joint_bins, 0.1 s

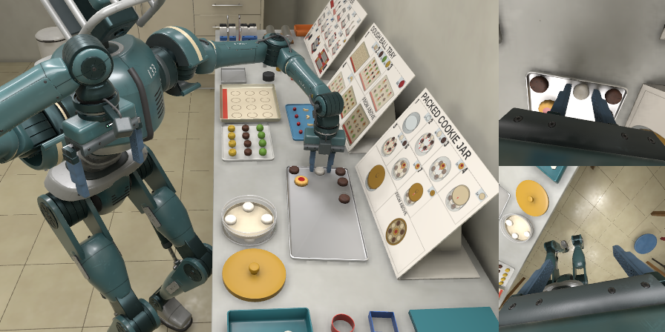R joints 127 57 -87 115 -55 111 -114, 324 -230 330, 0 0 -100, 0 -100 0, 110. L joints 70 71 -79 102 -98 84 -28, 429 383 22, 0 0 -100, 85 53 0, 38. Torso joints 331. Base. Camera 888 -596 821, -47 65 -60, 80 60 1

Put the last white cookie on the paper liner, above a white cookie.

128 128 128 128 128 128 128 255 128 128 128 128 128 128 128 65 128 128 128 128
